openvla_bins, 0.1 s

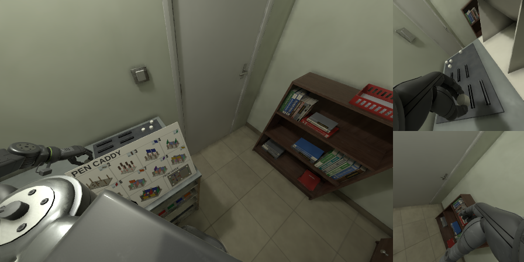R 429 -119 251, 0 66 75, 39 -69 61, 81, tips 13 -10 103, 18 89 104, 3 90 105, -11 90 102, -24 88 86. L -516 142 615, -1 66 75, -56 62 -55, 17, tips 12 -23 104, 20 -54 105, 5 -52 105, -8 -36 47, -18 -35 43. Base. Head 23 49. Camera 677, 0 -66 -75

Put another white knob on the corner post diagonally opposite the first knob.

128 128 128 128 128 128 255 128 128 128 128 128 128 128 128 128 128 128 128 128 128 128 117 138 115 128 132 134 6 128 128 128 128 128 128 128 128 128 128 128 128 128 128 128 128 128 128 128 128
